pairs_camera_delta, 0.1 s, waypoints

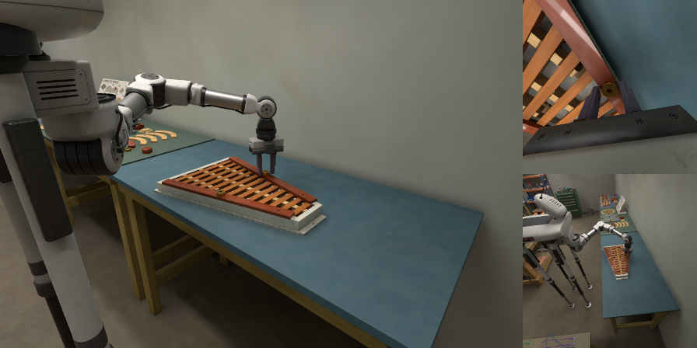R 17 -12 1057, 1 92 39, 95 -13 29, 35. Base. Camera 468, -1 -92 -39

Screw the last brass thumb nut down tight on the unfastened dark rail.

position x=-1 y=+0 z=+0 rotation rx=-0.1 ry=-16.2 rz=-6.8 | base forward=+0 left=+0 turn_left=+0.0
